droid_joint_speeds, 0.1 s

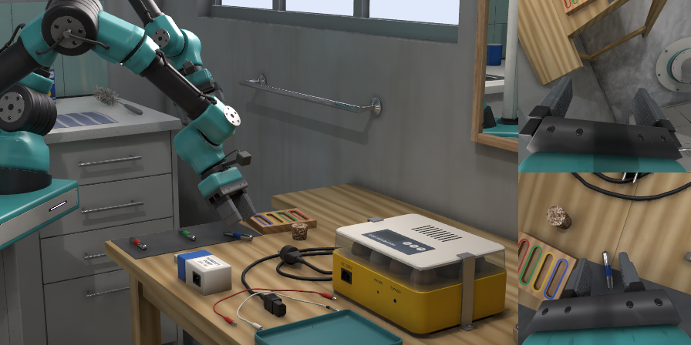R joints -16 54 88 98 -35 95, 707 -51 54, 58 -17 -80, -27 -96 1, 44. L joints -1 10 130 -7 16 104, 494 285 213, 41 -29 -87, -91 -24 -35, 94. Camera 1294 -1741 591, -30 92 -24, 95 30 -1

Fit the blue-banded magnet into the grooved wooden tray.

[0.03, 0.10, -0.02, -0.10, 0.04, 0.09, 0.53, 0.00, 0.01, -0.01, 0.01, 0.00, -0.01, 0.00]
